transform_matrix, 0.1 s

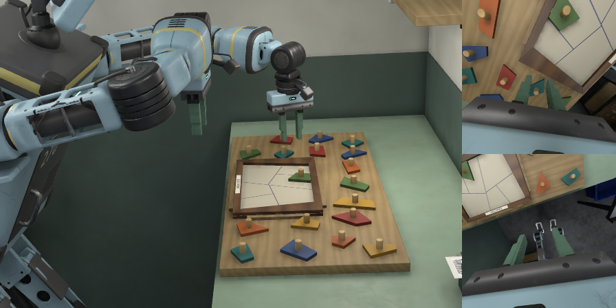R 424 22 255, 0 0 -100, 0 -100 0, 51. L 599 374 99, 1 -2 -100, -93 -36 -1, 30. Base. Camera 720 -1514 799, -14 92 -37, 99 13 -6
right matrix: 1.000 0.000 0.001 0.424 0.000 -1.000 0.005 0.022 0.001 -0.005 -1.000 0.255; gripper: 0.051
left matrix: 0.362 -0.932 0.013 0.599 -0.932 -0.362 -0.015 0.374 0.019 -0.006 -1.000 0.099; gripper: 0.030
base: 0.000 0.000 0.000

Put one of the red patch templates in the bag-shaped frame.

right matrix: 1.000 0.000 0.004 0.425 0.000 -1.000 -0.004 0.021 0.004 0.004 -1.000 0.255; gripper: 0.030
left matrix: 0.672 -0.741 0.009 0.586 -0.741 -0.672 -0.011 0.433 0.015 0.001 -1.000 0.098
